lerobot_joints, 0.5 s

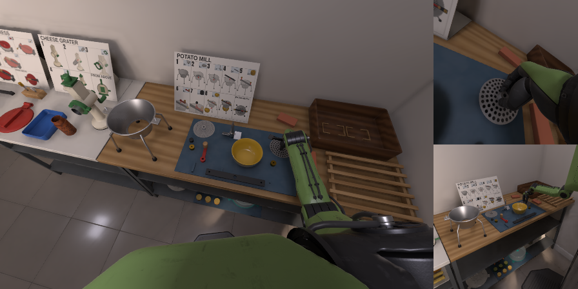R joints 12 21 74 -54 35, 538 -373 890, 0 0 -100, 83 -55 0, 14, tips 15 29 124, 23 57 125, 6 59 125, -10 40 60. Torso joints 893. Base. Camera 118 -7 1633, 52 -5 -85, -10 -99 0
{"j1.pos": 11.7, "j2.pos": 20.6, "j3.pos": 73.6, "j4.pos": -54.4, "j5.pos": 35.0, "grip.pos": 14, "thumb_x.pos": 15.4, "thumb_y.pos": 29.2, "thumb_z.pos": 124.2, "index_x.pos": 23.1, "index_y.pos": 57.4, "index_z.pos": 125.4, "middle_x.pos": 6.5, "middle_y.pos": 58.6, "middle_z.pos": 124.8, "ring_x.pos": -9.9, "ring_y.pos": 40.2, "ring_z.pos": 60.1, "t1.pos": 892.8, "forward.pos": 0.0, "left.pos": 0.0, "turn_left.pos": 0.0}

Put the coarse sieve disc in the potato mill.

{"j1.pos": 11.4, "j2.pos": 22.6, "j3.pos": 84.0, "j4.pos": -65.2, "j5.pos": 37.1, "grip.pos": 0, "thumb_x.pos": 16.4, "thumb_y.pos": 46.2, "thumb_z.pos": 119.2, "index_x.pos": 22.1, "index_y.pos": 48.3, "index_z.pos": 122.4, "middle_x.pos": 5.8, "middle_y.pos": 50.5, "middle_z.pos": 121.7, "ring_x.pos": -9.9, "ring_y.pos": 41.3, "ring_z.pos": 57.1, "t1.pos": 892.8, "forward.pos": 0.0, "left.pos": 0.0, "turn_left.pos": 0.0}
